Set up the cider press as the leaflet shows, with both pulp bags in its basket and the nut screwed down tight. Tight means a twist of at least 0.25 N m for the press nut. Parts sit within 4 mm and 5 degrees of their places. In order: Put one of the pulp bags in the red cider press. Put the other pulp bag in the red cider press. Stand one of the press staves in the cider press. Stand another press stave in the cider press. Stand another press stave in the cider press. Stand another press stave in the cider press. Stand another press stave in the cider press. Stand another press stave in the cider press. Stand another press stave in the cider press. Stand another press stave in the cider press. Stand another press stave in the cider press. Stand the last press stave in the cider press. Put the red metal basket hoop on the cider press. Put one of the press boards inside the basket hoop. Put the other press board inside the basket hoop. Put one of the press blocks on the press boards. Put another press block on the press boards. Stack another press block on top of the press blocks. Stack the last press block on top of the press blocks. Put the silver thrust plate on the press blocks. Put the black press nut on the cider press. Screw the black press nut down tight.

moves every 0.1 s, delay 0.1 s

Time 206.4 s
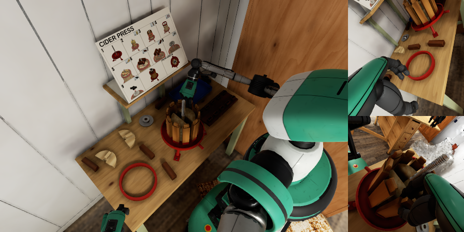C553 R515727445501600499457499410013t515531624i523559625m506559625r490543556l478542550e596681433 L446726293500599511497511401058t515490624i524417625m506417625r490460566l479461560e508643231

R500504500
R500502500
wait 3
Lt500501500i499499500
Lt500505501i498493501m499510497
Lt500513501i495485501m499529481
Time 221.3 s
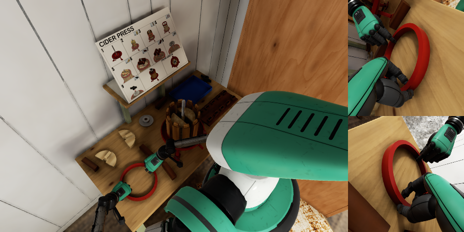C553 R461785375476594523430499429000t517537624i518557626m506544570r490540561l479539556e567712388 L428787340476594524429500429000t515464624i516444625m506456568r490460560l479460554e444681262

R499498500 L500498500
R499490500t502519493m500500497r500501497l500500498 L500490500m500500497r500499498l500499498
R500480501 L500480500
R502468503 L502468502m500500497r499499499
R504459505t503519493m500500497r500501498l500501498 L505459504
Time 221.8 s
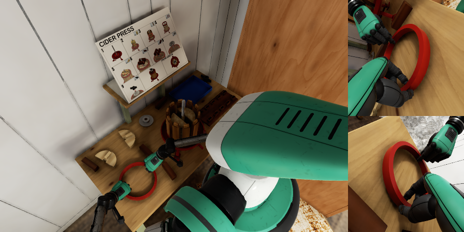C553 R461779375476594523430499429000t515537624i516557626m506544566r490541558l479540553e569711390 L428781340476594524429500429000t515464624i516444625m507456564r490459557l478459552e442677259

R508450508 L508450508m500499499r500499499l500499499
R511447511 L511447511
R514447515m500501498r499501499l500501499 L514447515
R515448518 L516449517r499499499e496474495
R516449519 L517450518e496475498
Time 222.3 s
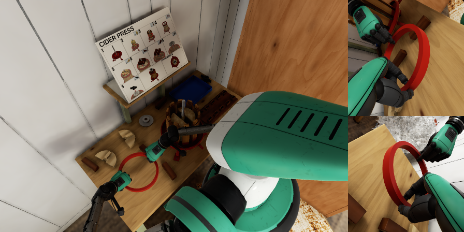C553 R466756381475594523430499429000t516537624i516557626m506545563r490542556l478541551e578706400 L433758346476594524430500429000t515464624i516444625m507455563r490458556l478458551e440662253

R517449520e514482523 L518449518
R518449519e514481522 L518450518
R517448520 L518449519
R517450520 L518450519
R517450521 L519450520
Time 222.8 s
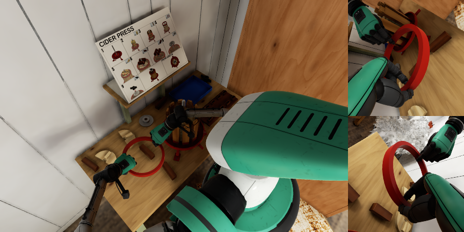C553 R475730390475594523430499429000t516537624i516557626m506545562r490542556l478541551e585697410 L442732356476594524430500429000t515464624i516444625m507455563r489457556l478458551e439653253

R519451522 L520452521
R521452524 L522453523
R524455527 L525456526e495483523
R526459529 L527459529e494481526
R528461532 L529462531e495479532
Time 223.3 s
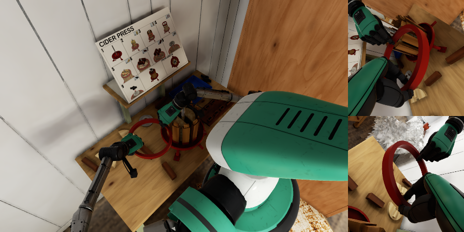C553 R487705404475594524430499429000t516537624i516557626m506545562r490542556l478541551e593686417 L454707369476594524430500429000t515464624i516444625m507455563r489457556l478458551e437644261

R530466533 L531467532
R531466536500501500500 L532467536501501500500
R533474537 L534475536
R535482539 L536482538e504486546
R536489541 L538489540e508486550
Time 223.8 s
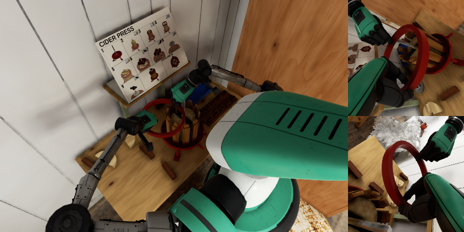C553 R501692420475594524429499429000t515536624i516556625m506545562r490542556l478541551e606677419 L468694385476594524429500430000t515464624i516444625m507455563r489457556l478458551e436637282

R537496542500500499500 L539496541e512488552
R537500542 L538500541e515492551
R534512538 L535512537e516500547
R529523532 L530523532e515508541
R519536520 L519537520e510514529
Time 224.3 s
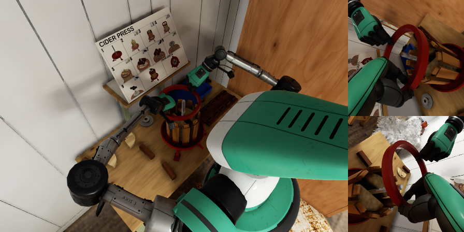C553 R520693440476594524429500429000t515536624i516556625m506545562r490542556l478541551e620671416 L487696405476594524429500430000t515464624i516444625m507455563r489457556l478458551e444635307

R508540510e508499495 L508541510e505517517
R502539501e504508495 L501539502e501517508
R500530499 L500529499e500514504
R499516499 L500514499e500508502
R500506500 L501504499501500500500e500501500
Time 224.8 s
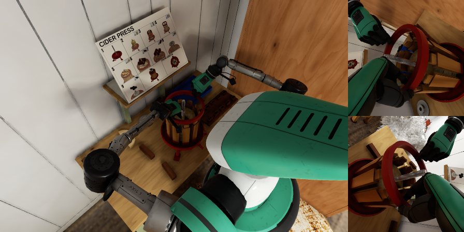C553 R523711444476594524429500429000t515536624i516556625m506545562r490542556l478541551e622673414 L490714409476594524429500430000t515464624i516444625m507455563r489457556l478458551e445642312

hold
L500499499
R499501499 L499501499
R498507500499500500500t504521492i503483493r500501500 L498506501499500500500
R497513501498500500500 L497511501498500499500
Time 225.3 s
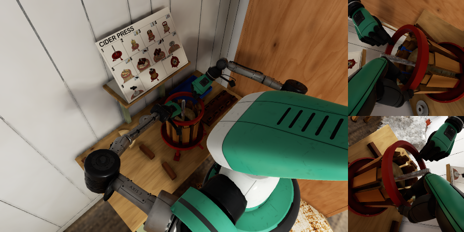C553 R523712444476594524429500429000t515536624i516556625m506545562r490542556l478541551e622673413 L490714409476594525429501430000t515464624i516444625m507455563r489457556l478458551e445642312

R498512501 L499510501
hold
hold
hold
hold
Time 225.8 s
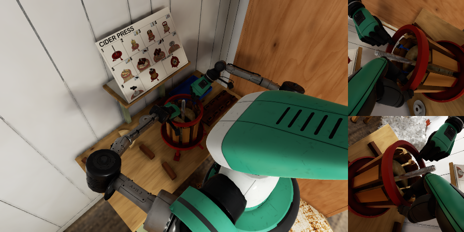C553 R522716445476595522429499429000t516536625i517556626m506545562r490543556l478541551e621675413 L489718410477595523429500430000t515464624i516444625m507455563r489457556l478458551e445644313

R500499499501500500500 L500500499501500501500
R500500499 L500501499
R500501499501500501500 L500502500
R500502499 L501503500
R501503499 L501503500
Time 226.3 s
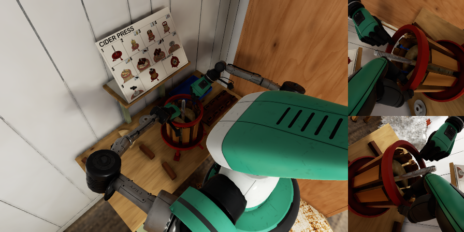C553 R522717445475594523429499429000t516536624i517556626m506545562r490543556l478541551e622675413 L489719410476594524429500430000t515464624i516444625m507455563r489457556l478458551e445644313

R500504499 L501504499
R500505499 L500504500
R500505499 L500505499
R500505499 L500505500
R500505499 L501506499
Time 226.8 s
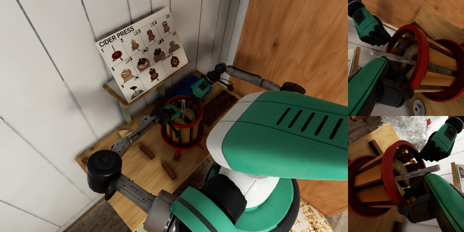C553 R522719445475594523429499429000t516536624i517556626m506545562r490543556l478541551e622676413 L489721410476594524429500430000t515464624i516444625m507455563r489457556l478458551e445646313

R500505499 L501505500
R500505499 L501505499
R500505499 L500504500
L500503500
hold
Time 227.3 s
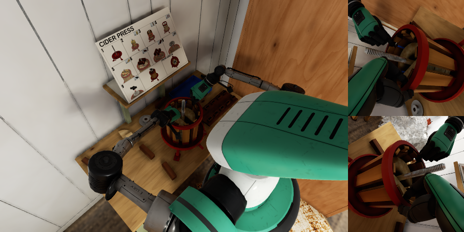C553 R522722444475594523429499429000t516536624i517556626m506545562r490543556l478541551e622677412 L489724410476594524429500430000t515464624i516444625m507455563r489457556l478458551e446647314

hold
R500500500t502512496i501490496 Lt501488496i502511496
Rt500501500i500499500 Lt500499500i500501500
Rt500499500i500501500 Lt500501500i500499500
Rt500498500i500501500 Lt500501500i500498500
Rt500498500i500502500 Lt500501500i500498500
Rt500498500i500502500 Lt500502500i499497500
R500500500t500493500i499508500m500500502r500499502l501499502 Lt500507500i499492500m500500502r500502502l500501501
